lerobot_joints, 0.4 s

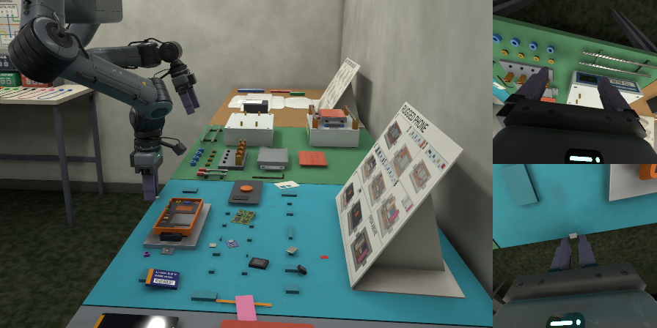R joints 23 55 -71 112 -60 -45 -52, 246 -251 9, 0 0 -100, -1 -100 0, 19. L joints -41 -3 3 139 -7 -79 2, 276 248 145, 34 0 -94, 0 100 0, 94. Torso joints 631. Base. Camera 557 -1347 458, -5 95 -31, 100 6 1
{"right_j1.pos": 22.6, "right_j2.pos": 55.0, "right_j3.pos": -71.4, "right_j4.pos": 111.7, "right_j5.pos": -59.5, "right_j6.pos": -45.4, "right_j7.pos": -52.1, "right_grip.pos": 20, "left_j1.pos": -40.6, "left_j2.pos": -2.8, "left_j3.pos": 3.1, "left_j4.pos": 139.4, "left_j5.pos": -6.7, "left_j6.pos": -78.6, "left_j7.pos": 2.5, "left_grip.pos": 100, "t1.pos": 631.4, "forward.pos": 0.0, "left.pos": 0.0, "turn_left.pos": 0.0}

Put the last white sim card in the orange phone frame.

{"right_j1.pos": 22.9, "right_j2.pos": 54.7, "right_j3.pos": -71.3, "right_j4.pos": 111.4, "right_j5.pos": -60.1, "right_j6.pos": -45.3, "right_j7.pos": -51.8, "right_grip.pos": 15, "left_j1.pos": -40.4, "left_j2.pos": -3.3, "left_j3.pos": 3.3, "left_j4.pos": 139.4, "left_j5.pos": -6.8, "left_j6.pos": -78.7, "left_j7.pos": 2.1, "left_grip.pos": 100, "t1.pos": 631.3, "forward.pos": 0.1, "left.pos": -0.1, "turn_left.pos": 0.0}
